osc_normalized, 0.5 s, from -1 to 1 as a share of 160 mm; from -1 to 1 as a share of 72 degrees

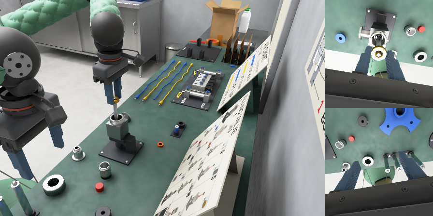R 631 -348 1032, 0 0 -100, -28 -96 0, 79. L 710 -59 1000, 0 0 -100, -38 -92 0, 30. Camera 871 -671 1378, -1 83 -56, 100 4 3

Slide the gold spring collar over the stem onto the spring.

[0.001, 0.001, 0.000, 0.000, 0.000, 0.000, -0.43, 0.002, 0.002, -0.332, 0.000, 0.000, 0.000, 0.99]
